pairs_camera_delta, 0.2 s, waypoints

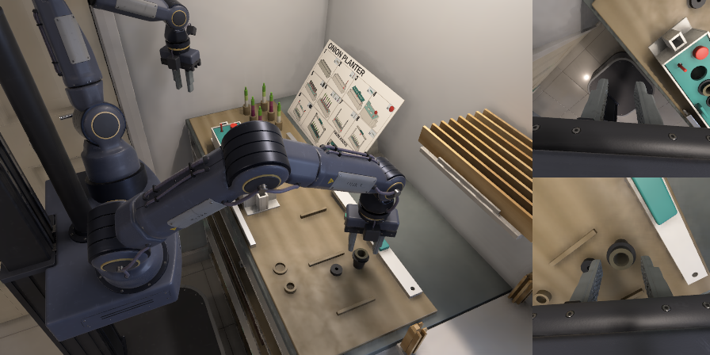R 232 165 940, 0 73 69, 99 9 -10, 46. L -255 -286 1233, -1 73 69, 91 28 -29, 32. Base. Camera 854, 0 -73 -69

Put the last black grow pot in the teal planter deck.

R: position x=+0 y=+10 z=+10 rotation rx=+0.0 ry=+0.0 rz=+0.1 | L: position x=+0 y=+0 z=+0 rotation rx=+0.5 ry=+0.2 rz=-0.3 | base forward=+1 left=+1 turn_left=+0.0
